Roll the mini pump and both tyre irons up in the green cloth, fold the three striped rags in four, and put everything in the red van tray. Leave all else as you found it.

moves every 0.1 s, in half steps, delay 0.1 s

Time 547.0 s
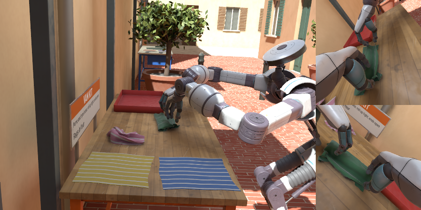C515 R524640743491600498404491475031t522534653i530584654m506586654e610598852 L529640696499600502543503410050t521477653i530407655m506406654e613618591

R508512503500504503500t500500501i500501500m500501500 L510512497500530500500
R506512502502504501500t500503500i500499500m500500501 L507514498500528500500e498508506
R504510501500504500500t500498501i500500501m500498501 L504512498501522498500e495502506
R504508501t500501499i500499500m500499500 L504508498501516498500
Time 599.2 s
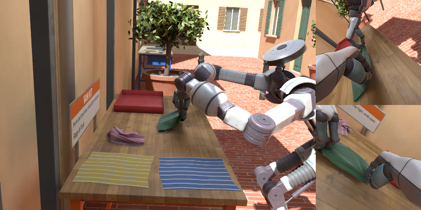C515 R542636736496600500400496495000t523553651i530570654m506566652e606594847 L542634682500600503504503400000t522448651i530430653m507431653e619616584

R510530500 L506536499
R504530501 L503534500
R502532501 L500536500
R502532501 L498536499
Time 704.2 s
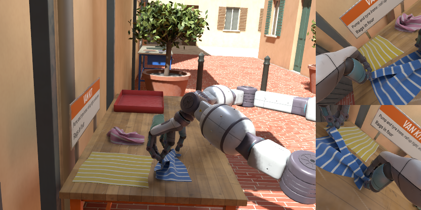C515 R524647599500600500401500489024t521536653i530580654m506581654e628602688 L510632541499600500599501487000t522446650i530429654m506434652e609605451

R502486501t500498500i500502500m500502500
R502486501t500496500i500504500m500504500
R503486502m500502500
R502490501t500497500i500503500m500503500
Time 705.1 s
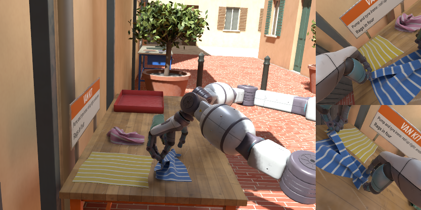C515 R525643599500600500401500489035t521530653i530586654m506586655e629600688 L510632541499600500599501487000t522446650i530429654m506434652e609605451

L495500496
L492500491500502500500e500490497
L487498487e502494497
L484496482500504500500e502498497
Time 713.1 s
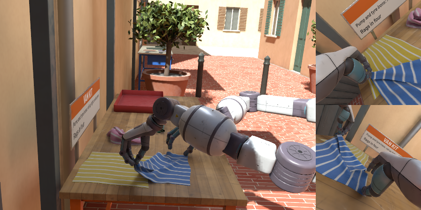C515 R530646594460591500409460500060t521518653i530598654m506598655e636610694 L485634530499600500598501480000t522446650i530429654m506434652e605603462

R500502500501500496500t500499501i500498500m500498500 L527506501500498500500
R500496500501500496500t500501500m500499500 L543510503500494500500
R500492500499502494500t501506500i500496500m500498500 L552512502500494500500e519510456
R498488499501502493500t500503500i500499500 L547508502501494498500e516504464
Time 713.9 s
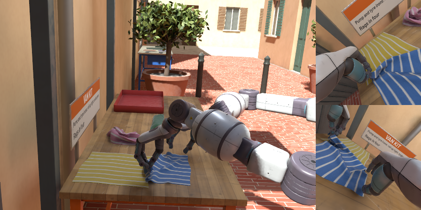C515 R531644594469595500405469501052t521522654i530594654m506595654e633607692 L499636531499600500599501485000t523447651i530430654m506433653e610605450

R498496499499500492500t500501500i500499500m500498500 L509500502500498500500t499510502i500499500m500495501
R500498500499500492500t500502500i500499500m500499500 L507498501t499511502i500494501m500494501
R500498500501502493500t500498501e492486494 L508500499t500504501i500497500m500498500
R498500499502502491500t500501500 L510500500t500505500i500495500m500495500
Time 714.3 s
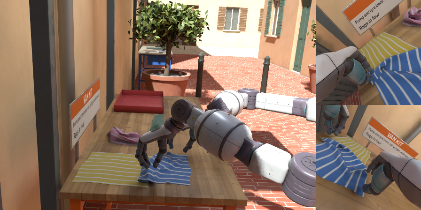C515 R531643594475597500403475501047t521525653i530592654m506593654e632605691 L501636531499600500599501486013t521459653i530426654m506426654e610605449

R500500497500500490500t500505499i500497500m500498500 L511500499t500501500i500499500m500499500
R500498497499500492500t500500499i500499500 L511498499500498500500t500504500i500496500m500496500
R500498500499500492500t500503500m500499500 L513500500t500502500i500498500m500498500
R500500500499500492500t500498500 L516500502t500505500i500495500m500495500
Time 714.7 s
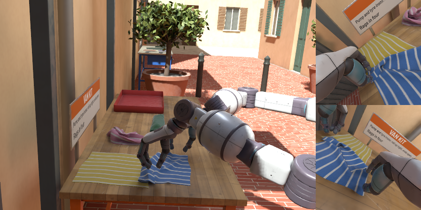C515 R531643593482598500402482502043t521527653i530590654m506592654e630603690 L504636531499600500599501487020t521462653i530422654m506422654e611606447

R498502499501502493500t500500501 L517500501498498499500t500502500i500498500m500498500
R500502497501502493500t500504500i500496500m500498500 L519500502t500504500i500496500m500496500
R500500497499500492500t500501500i500498500 L522500502500498500500t500506500i500494500m500494500
R500500500499500492500t500502499m500499500 L526504500
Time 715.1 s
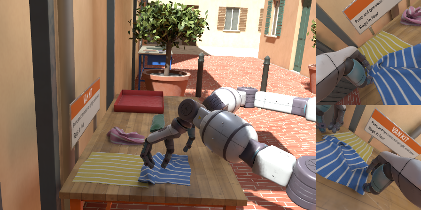C515 R531643593488599500401488502039t521529653i530588654m506590654e629603688 L508636531499600500599501488029t521467653i530417654m506417654e612606445

R501502498502500491500t500505499i500498500m500498500 L533506500501496498500e509498482
R500504497502500491500t500499500i500499500 L540512504501494498500
R500504497499500492500t500500501m500499500 L546518503500494500500
R500502500499502492500t500505500i500497500m500498500 L553524501498494499500
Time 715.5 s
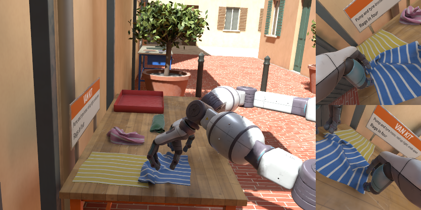C515 R531644592494600500400494502037t521530653i530587654m506589654e627602686 L517639531499600500600501492036t521470653i530414654m506414654e615608440

R501504498501502493500t500500501i500499500 L557526502
R501502498501500493500t500501500i500499500m500499500 L549522503501496498500
R501502498t500497500i500501500m500499500 L534516502e510504487
L519508502
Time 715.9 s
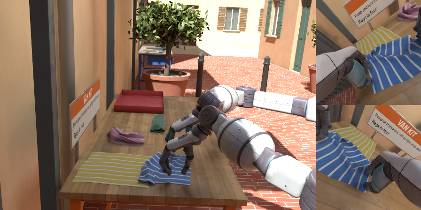C515 R532645592499600500400499503034t521532653i530585654m506587654e626602685 L527643532499600500600501495036t521470653i530414654m506414654e618610436

R500502500
hold
hold
R500502500 L500504500
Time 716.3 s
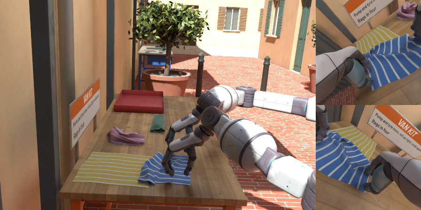C515 R532645592499600500400499503036t521530653i530586654m506586654e626602685 L528644532500600500600501495036t521470653i530414654m506414654e618610435

R500506500 L501508498
R501510498 L504512498
R501514498 L504516498
R501514498 L504518498
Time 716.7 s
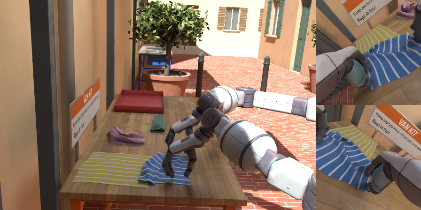C515 R532647592499600500400499503036t521530653i530586654m506586654e626603685 L529646532500600500600500495036t521470653i530414654m506414654e619612435

R500514500 L504516498
R501514498 L506516499
R501514498 L506516499
R501512498 L503514500
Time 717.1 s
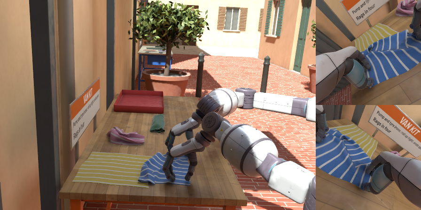C515 R532650592499600500400499503036t521530653i530586654m506586654e626604685 L530650531500600500600500495036t521470653i530414654m506414654e620614434

R500508500 L501510498
R502506501
Re500494500
R500506500 Lt501501500
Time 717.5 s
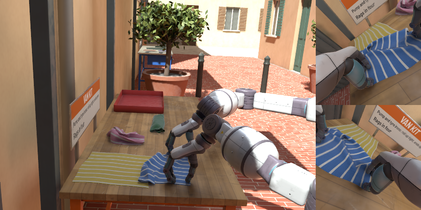C515 R532650592499600500400499503035t521531653i530586654m506586654e626604685 L530651531500600500600500495035t521470653i530414654m506414654e620614434

hold
Rt500500501 Lt501499500i500501500m500501500
R497506500t500502500i500499500 L497504500t500498500
R494506501t501510498i500494499m500497499 L494504501t501490498i500506499m500503499
R494508501500500500500t502520495i500488497m500494498 L494504501t502481495i500511497m500506498
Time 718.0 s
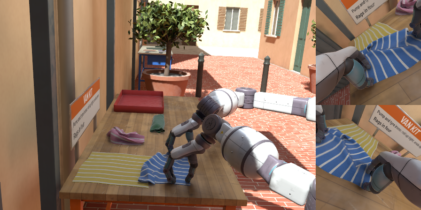C515 R532650592499600500400499503031t521534653i530584654m506586654e626604685 L530651531500600500600500495031t521467652i530416654m506415654e620614434

R493506499t503525493i500485496m500492498 L494504501t502475493i500515496m500508498
R493504499i500488497m500493499 L494502501i500512497m500507499
Rt501511496i500492498m500494499 L494500501t501489497i499508498m500505499
R497502500i500494499m500495499 Lt501493498i499507498m500505499
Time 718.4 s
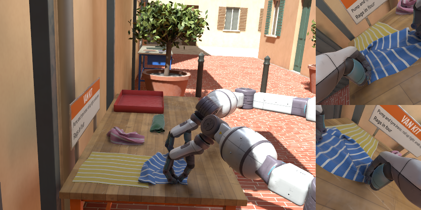C515 R531651592499600500400499503000t524556647i530570651m506576652e626604684 L529651531500600500600500495000t523446647i530428651m506424652e620614435

R496502499t500506499i499494499m500496500 L496500502t501492498i500508498m500505499
R494502501i499493498m500496500 L494500501i500509498
R494502501t501508498i500492498m500496500 L493502499t501491497i500511497m500503500
Lt501492497m500503500
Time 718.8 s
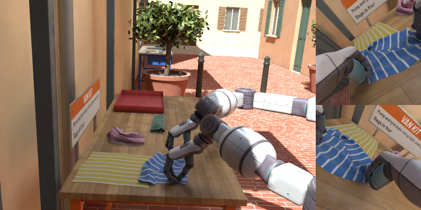C515 R530651591499600500400499503000t523557648i530570652m506571651e626604684 L528651531500600500600500495000t523445648i530429653m506429651e619614435

Rt501505499i500493498 Lt501494498i500509497
Rt500502500i499495499m500500501 Lt500497500i500507498m500501501
Rt500499501i499497500m500501502 Lt500499501i500505499m500499501
Rt500497501i500498500 Lt500501501i499503499m500499501
Rt500496502i500500501m500501501 Lt500502501i499501500m500499501
Rt500495503i500501501m500502501 Lt500504502i500500501
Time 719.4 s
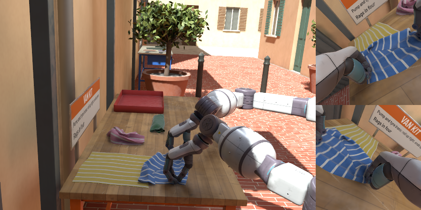C515 R530651591499600500400499503000t522553650i530569653m506571653e626604684 L528651531500600500600501495000t522447650i529431652m506430653e619614435

Rt500494502i500502501 Lt500505502i500498501m500498501
Rt500495502m500501501 L500502500t500505502
Li500498501m500499501
Rt500495502 Lt500504501i500498501
Lt500503501
Ri500501500 Li500499500
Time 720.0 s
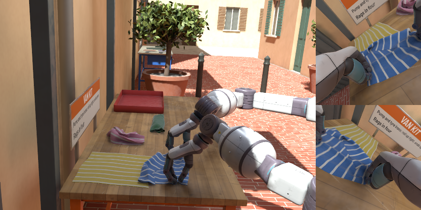C515 R530650591499600500400499503001t522550652i530571654m506572654e625604684 L528651531499600500600501495003t522452652i529429654m506428654e619614435

R499508502i500501501m500499501 L497504500t500501500i501500500
Rt500496501m499500500 Lt500496499i500503499m500502499
R499508502t500501500i500497499m500499499 L497504500t501491497i500506498m500503499
Rt501506498i500495498m500497498 Lt501488496i499508497m500504498
R499508502t501508498i500494498 L497502500t501489496i500507498m500504499
Rt502514494i500491496m500495498 Lt502484494i500511496m500505498
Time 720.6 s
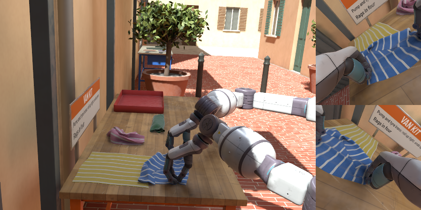C515 R530650591499600500400499503000t522552651i530568653m506569653e625604684 L527651531500600500600500495000t522446650i529433652m506431653e619614435

R496506502t502518493i500488495m500494498 Lt503484493m501505498
Lt503484493i499512495m501505498
Rt503517493i499487495 Lt503484493
Li499513495m500505498
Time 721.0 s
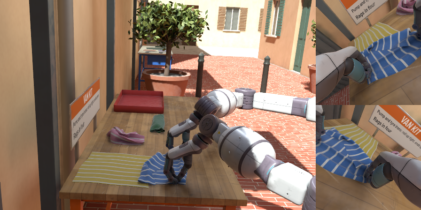C515 R529651591499600500400499503000t521556650i530568653m506564651e625604684 L527651531500600500600501495000t521445650i530433653m506433653e619614435

Rm501498499
Lm500505498
Lt503483493
Lm500505498
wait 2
R499502502 L497498500i499514495m501506498
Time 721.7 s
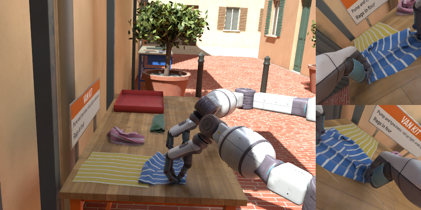C515 R529651591499600500400499503000t521556650i530568653m507564651e625604684 L527651531499600500600501495000t521444650i530433653m506433653e619614435

R499496502 L497492500e497488500
R496488502 L497486500t503483493i499514494
R496480502 L498480499t503482493i500514494m500506497
R497474500i499486494m500497499 L498476499
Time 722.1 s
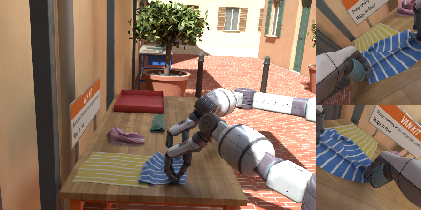C515 R529648592499600500400499503000t521556650i530568653m507565652e625603684 L527648531500600500600500495000t521445651i530434654m506434653e619612435

R498476499 L497476500t504481492i499514494
R498476499t500493503i500501501m499503503 L497476500t504482492i498515494
R497478500t501496503i501499501m499500502e498484499 L497478500
R499482502i501498501m500499502 L497482500
